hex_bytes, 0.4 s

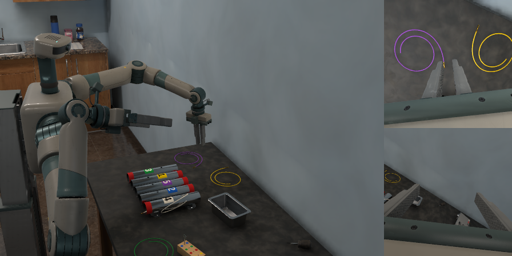R -99 510 1193, 84 29 46, 55 -36 -75, 128. L 63 946 1967, 10 100 2, 79 -6 -61, 20. Base. Camera 1085, 1 40 92, 100 -2 0

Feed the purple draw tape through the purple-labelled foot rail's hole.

7FD8037FF8008008000008B9775A288A375C6B0D73800800800
